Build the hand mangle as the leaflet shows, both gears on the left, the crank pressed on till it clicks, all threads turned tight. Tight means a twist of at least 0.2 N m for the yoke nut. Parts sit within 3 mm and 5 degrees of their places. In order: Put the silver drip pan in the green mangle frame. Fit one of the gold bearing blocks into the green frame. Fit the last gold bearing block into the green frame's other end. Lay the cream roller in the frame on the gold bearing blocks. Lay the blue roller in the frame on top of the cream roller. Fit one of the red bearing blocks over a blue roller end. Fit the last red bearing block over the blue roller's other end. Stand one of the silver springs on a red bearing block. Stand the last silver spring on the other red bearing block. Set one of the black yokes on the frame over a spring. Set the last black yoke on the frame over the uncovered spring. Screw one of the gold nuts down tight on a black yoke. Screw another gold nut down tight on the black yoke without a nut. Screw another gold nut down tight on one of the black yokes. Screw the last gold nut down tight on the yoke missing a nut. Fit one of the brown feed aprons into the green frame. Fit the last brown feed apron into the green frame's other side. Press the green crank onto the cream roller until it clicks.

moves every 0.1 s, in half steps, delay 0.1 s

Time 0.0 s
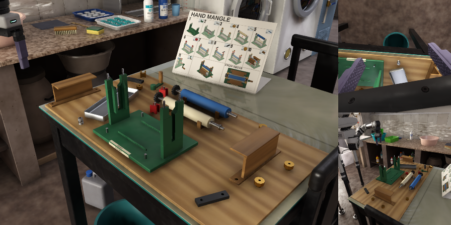C530 R396578456501600500412501547110e325541405

hold
R500494500
R500480500e500482500
R500464500e500464500
R500454500e500454500
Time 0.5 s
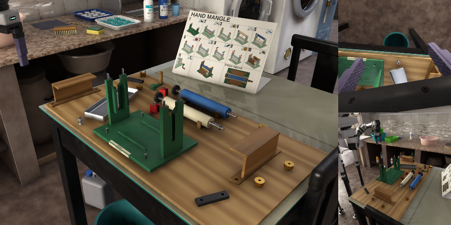C530 R396575456501600500412501547110e325540405

R500456500e500456500
R500464500e500460500
R500480500e498476501
Re500490500
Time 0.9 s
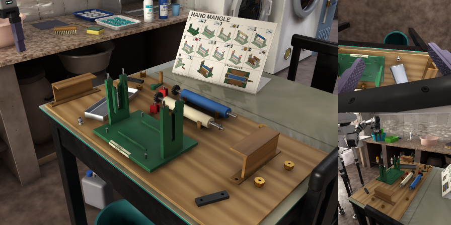C530 R396566456500600500412500547110e325531405

hold
hold
hold
hold
B504503496
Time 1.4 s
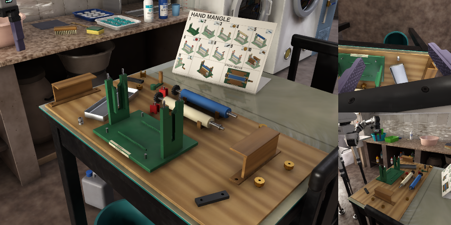C530 R396566456501600500412500547110e325530405

B513509485
B526517472
B538524460
B546529451
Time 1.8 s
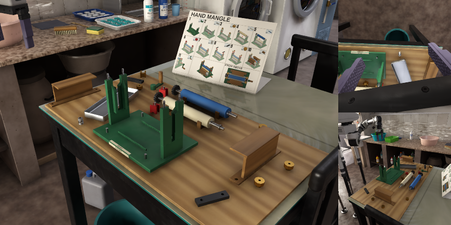C530 R402566463501600500415500552110e327530413

B551532445
B553532444
B551531446
B545528451
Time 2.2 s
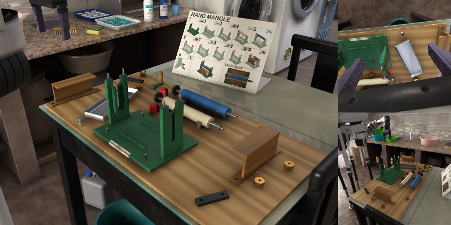C530 R423566483501600500424500565110e340530444

B536523460
B525516472
B513509485
hold
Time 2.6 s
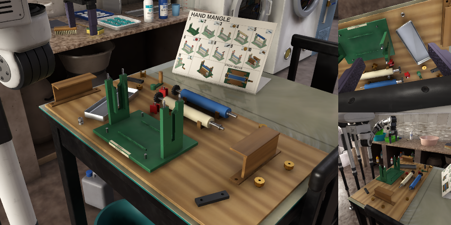C530 R438567494500600500431501573110e354529467

hold
hold
hold
hold
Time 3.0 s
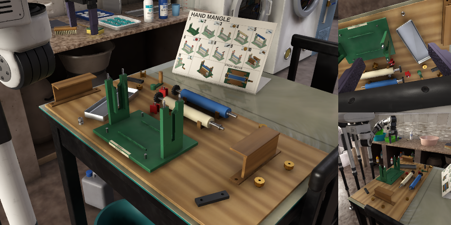C530 R438566494500600500431500573110e355530468

hold
R500502500
R499518504500498500500
R499542512500496500496
R497572520500492500500
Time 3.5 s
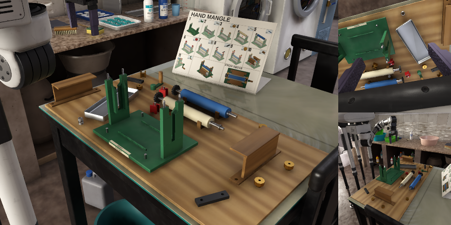C530 R438568494500600500431500572110e355530468

R495596526500488500500e490536507
R492608534500482500500e490540507
R490610537501480498500e492542507
R493612537501480498500e494546511
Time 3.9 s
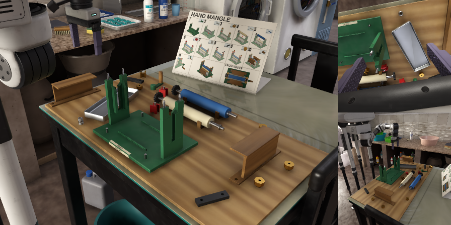C530 R437586500500600499425500566106e353538470

R497614535503480500500e500550517
R502616531502480501500
R507616528500480500500
R511606523501484498500
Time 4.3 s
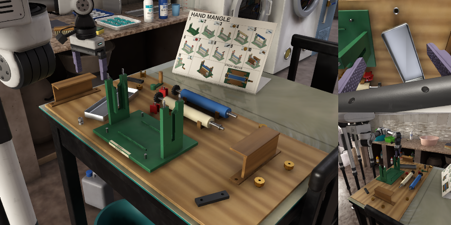C530 R437611507500600500416500554106e353548474

R510592520503486500500
R508568513
R504544508500496500500
R502520504
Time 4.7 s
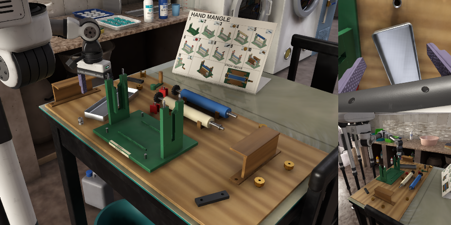C530 R439631512500600500411500546106e356558479

hold
hold
hold
hold
R507502515
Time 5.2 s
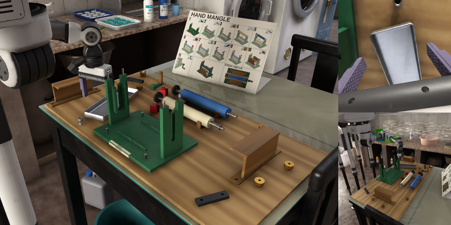C530 R439633512500600500411500545106e356559479

R513504530500498500500
R522506548
R528508560
R530514567503498500500
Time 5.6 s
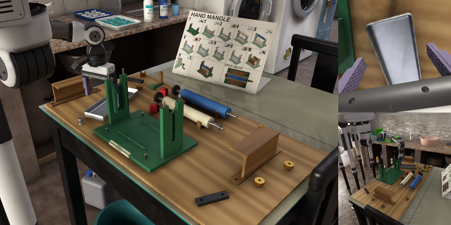C530 R441634518500600499410500544106e359560483

R528522563
R521536545
R511548526
R503544510
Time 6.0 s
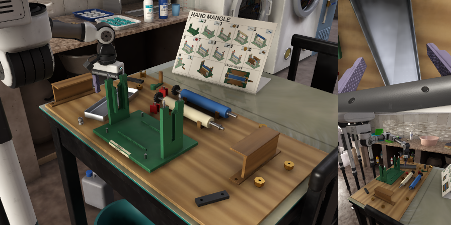C530 R447639530500600500410500543106e368563490

R502530501e500522500
R500514500
hold
hold
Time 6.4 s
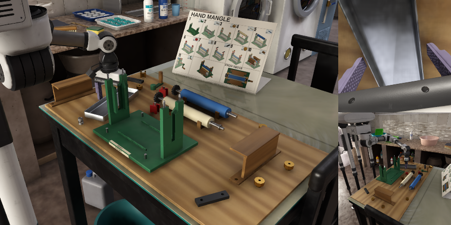C530 R448646531500600500410500543106e369568491

R498500499500500500460
R500500500500500500460
R500500500500500500460
hold
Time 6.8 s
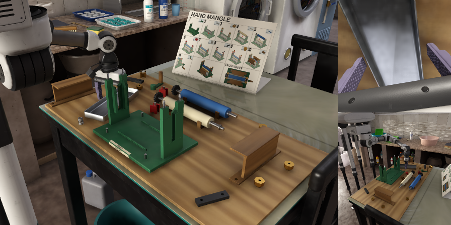C530 R448646531500600500410500543099e369567491

R500500500500500500460
R500500500500500500490
R500500500500500500490
R500500500500500500490
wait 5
R500482500
R500460500
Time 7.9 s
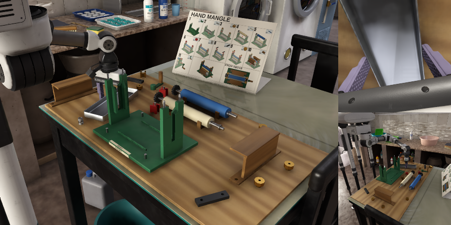C530 R448646531500600500410500543089e369567491

R502428501
R506402502
R513388502
R519384501
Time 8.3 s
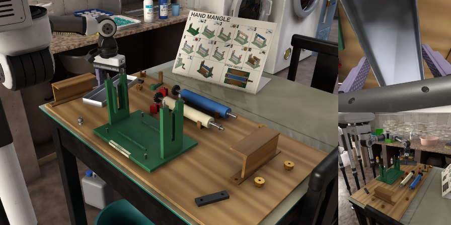C530 R448629531500600501410500543089e368560491

R524386501
R531388498
R544392490
R556400482500498500500
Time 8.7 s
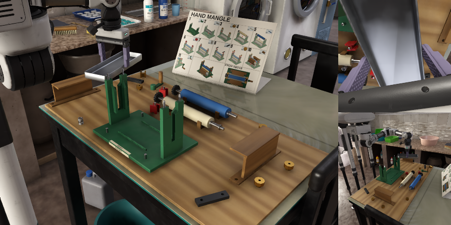C530 R454605531501600500410500543089e372547491

R569420467501488498500
R580444452502474497500
R588476438504456495500
R588506428503440492500
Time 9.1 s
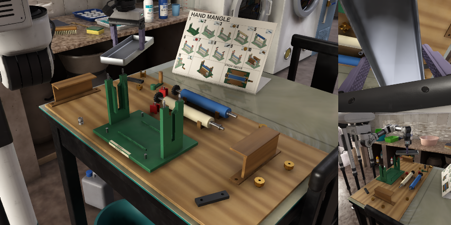C530 R470590523502600502405501531089e381537495

R581532423504426488500
R574546423503420485500e540506520
R567556423501420486500e543526527
R561564424501424486500e548524526
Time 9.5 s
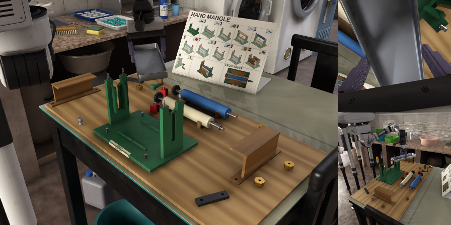C530 R487597507507599507403508477089e391534498

R555572426499430484500
R546580432498440486500
R531592448499462492500
R517602467501484496500
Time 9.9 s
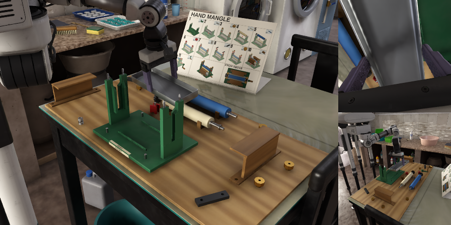C530 R498613492511599512425516436089e402538503

R506594485500496497500
R501576496
R498552499
R498534499
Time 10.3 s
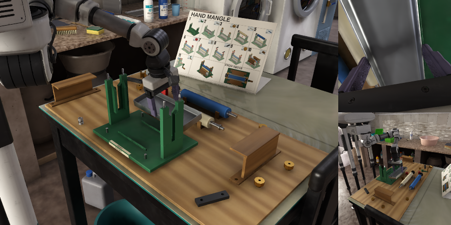C530 R499632490512598512428517433089e409547507

R500516500
hold
hold
R495500496
R489502492
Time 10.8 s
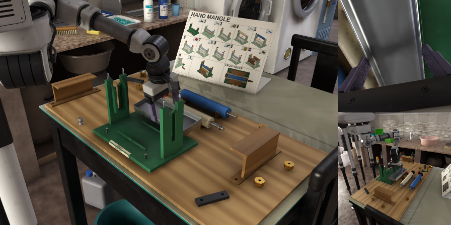C530 R499635489512598512428517433089e409550507

R485502487
R485502484
R483504483
R480504483
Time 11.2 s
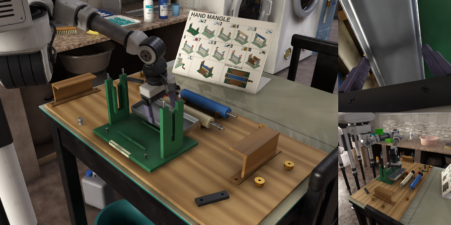C530 R497635487513598513428518433089e408549507

R475504479
R472504474
R467506468499500502500
R460508463
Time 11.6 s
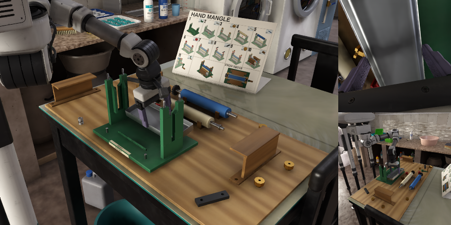C530 R492637483513598513428518433089e405549506

R458508459494500505500
R460508460489500512500
R467506471485500517500
R475502479483500520500
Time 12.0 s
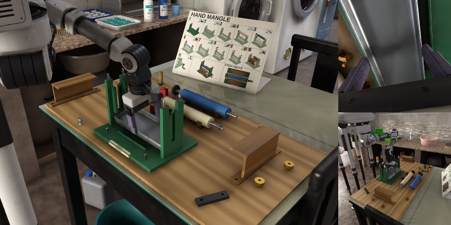C530 R484638475508599509427512432089e401549506

R488498489488498513500
hold
hold
R500500500
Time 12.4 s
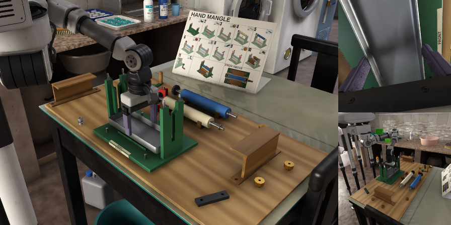C530 R480639472499600500427500431089e403549506

hold
hold
R505500504
R508500506
R506504505
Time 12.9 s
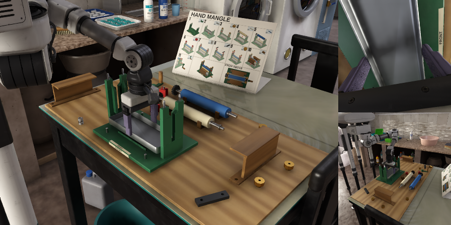C530 R481639472499600500427500431089e403549506

R505506504
hold
R500502500
hold
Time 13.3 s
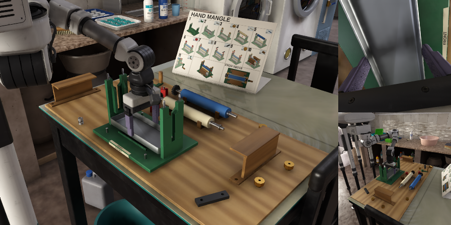C530 R482640473499600500427500431089e404550506

hold
hold
R500502500498498499500
R502506501
R500508503
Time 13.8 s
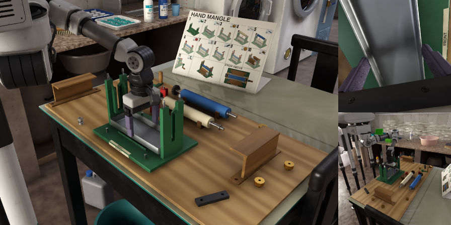C530 R482641473500600500428500431089e404550506

R500508500
R500508500
R500508500
R500500500500500500500
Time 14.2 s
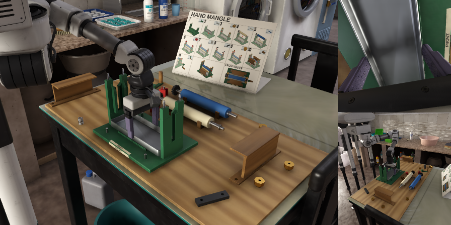C530 R482642473500600500428500431089e404551506

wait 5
R500500500500500500511
hold
hold
hold
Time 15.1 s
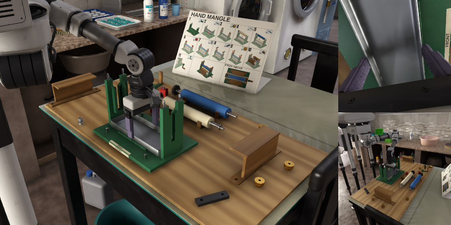C530 R482642473500600500428500431089e404551506

hold
hold
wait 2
Re503492500
R498500499e515460496
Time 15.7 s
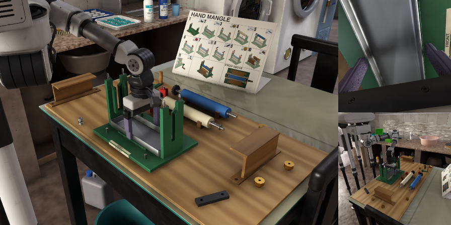C530 R482642473500600500428500431100e404551506

Re528428493
Re540414487
R500500500e543414482
R499500502e547418477
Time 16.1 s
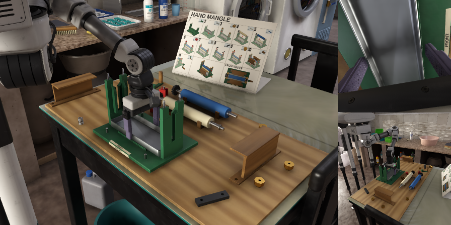C530 R482642473500600501428500431100e410539505

Re547422473
Re550426470
R500498500498498499500e545438469
Re531460478
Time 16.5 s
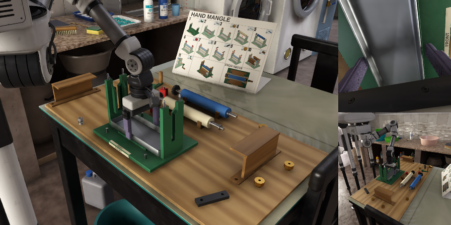C530 R482642473500600501427500431100e420523499

hold
R499500502
hold
hold
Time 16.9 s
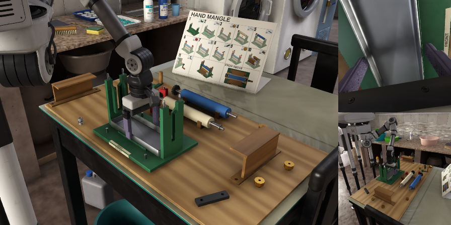C530 R482642473500600500428500431100e424517497

hold
R503484500e487498498
R504466501e467500498
R505448504500496500500e446504500
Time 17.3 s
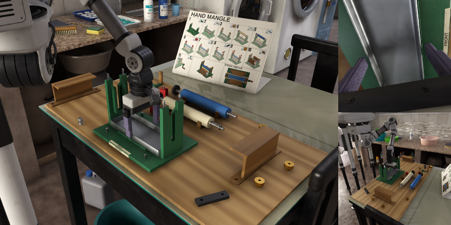C530 R482640473500600500428500431100e423517497

R510438513501488496460e430514503
R533444539501466486460e417548515
R554460568498442476460e411592529
R568488583491426468500e423634537
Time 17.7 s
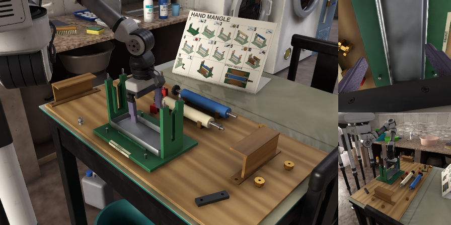C530 R487628478507600501441505419100e409521498

R573514583489420464460e447626531
R565536573487426468464e473598520
R554548558487440473500
R537544540490460480500
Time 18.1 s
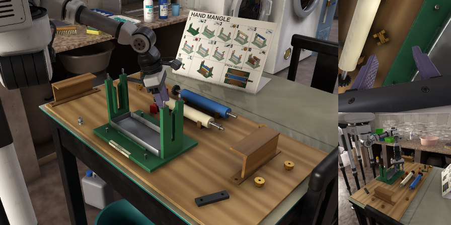C530 R500631495529596502492504400060e398545504

R524532525494476488500
R512518511498488493500
hold
R500502500
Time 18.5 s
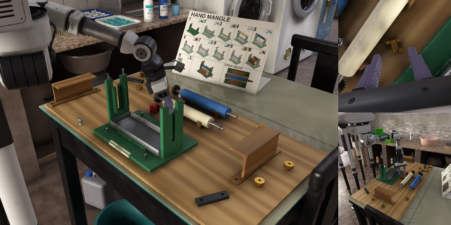C530 R504637499536593503508500400046e398554505

hold
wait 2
R498512499
R498524499
R498538499499500502500
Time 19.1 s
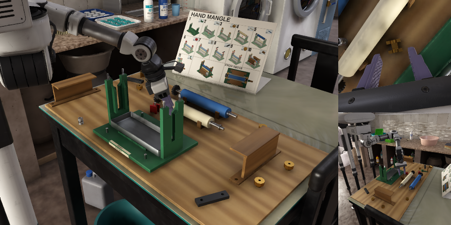C530 R504638499536593503508500400046e397555505

R498546499
R497540500
R499524502
R500510500
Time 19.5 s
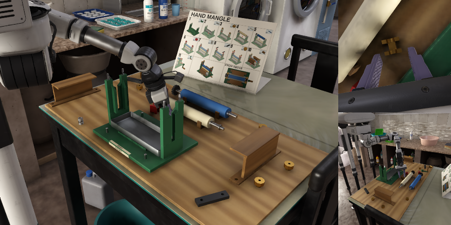C530 R504647499535593503508500400046e399560506

hold
hold
R500500500500500500460
R500500500500500500460
R500500500500500500460
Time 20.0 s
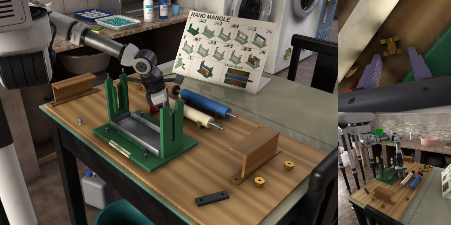C530 R504648499535593503508500400046e399560506

R500500500500500500460
hold
hold
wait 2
R500480500502502501500
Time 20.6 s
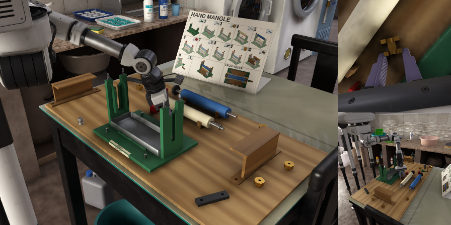C530 R504648499535593503508500400027e399560506

R497456500502506501500
R484426501500514503500
R470404503499526504500
R459392502499536504500
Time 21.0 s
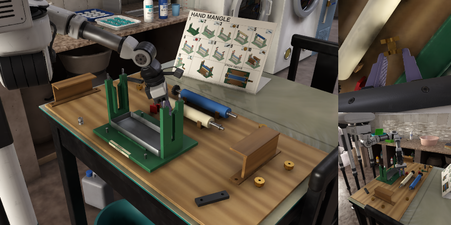C530 R503639499535594502503500400027e397554505

R449390502499542504500e441456469
R440394500500546503500e435468464
R434396498500548503500e437480464
R426402495499548502500
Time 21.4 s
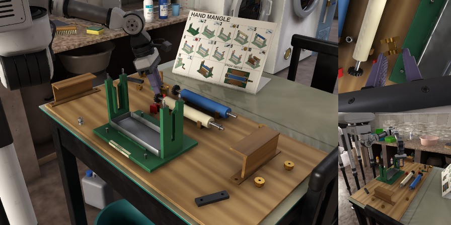C530 R492616499531595492474500403027e385544498

R418410494497548500500
R405430494496546499500
R395452497496544499500
R398484504497536498500
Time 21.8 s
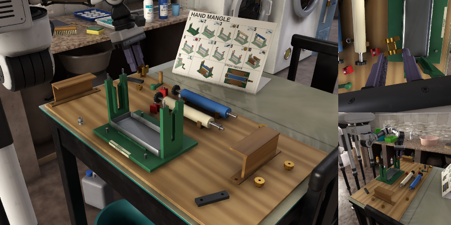C530 R475598498527594481443500418027e371543489

R414512509497526498500
R447530508498516499500
R479532505
R496522502
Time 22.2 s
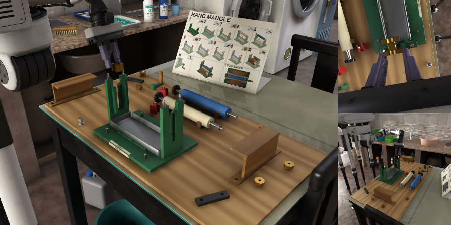C530 R457598499524594475428500431027e359550481

hold
hold
hold
R497508500e498494499
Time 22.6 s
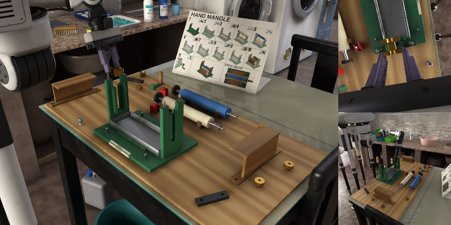C530 R457601499524594475427500431027e359551481

R494516501e494504498
R496528499498500499500e496514499
R498536499498502499500
R500528500
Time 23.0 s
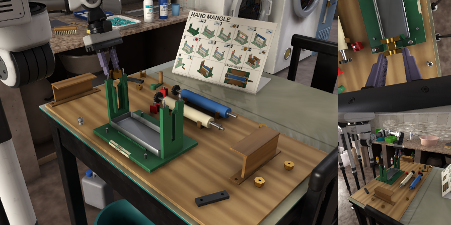C530 R456604499524594474427500431027e358552481

R500516500
R498508499
hold
hold
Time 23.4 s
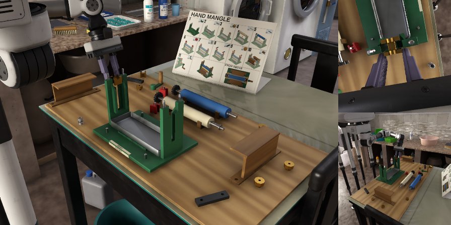C530 R456609499524593474427500432027e358555481

hold
R500500500
R500506500498500499500
R502510501
R500510503
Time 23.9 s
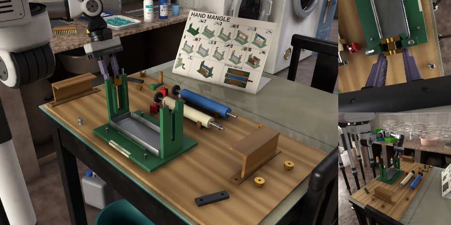C530 R456610499524593473427500432027e358555481

R500508500
R500510500500498500500
R500510500
R500510500
